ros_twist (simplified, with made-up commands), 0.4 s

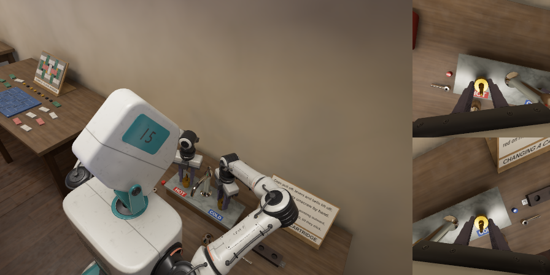R 451 -94 950, 0 0 -100, -47 -88 0, 40. L 437 108 950, 0 0 -100, 41 -91 0, 40. Base. Camera -149 -398 1886, 62 44 -65, 63 -77 7

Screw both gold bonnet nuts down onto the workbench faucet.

right_twist: {linear: {x: 0.000, y: 0.000, z: 0.000}, angular: {x: 0.00, y: 0.00, z: -2.09}}
right_gripper: {position: 0.030}
left_twist: {linear: {x: 0.000, y: 0.002, z: 0.000}, angular: {x: 0.00, y: 0.00, z: -2.08}}
left_gripper: {position: 0.030}
cmd_vel: {linear: {x: 0.000, y: 0.000}, angular: {z: 0.000}}
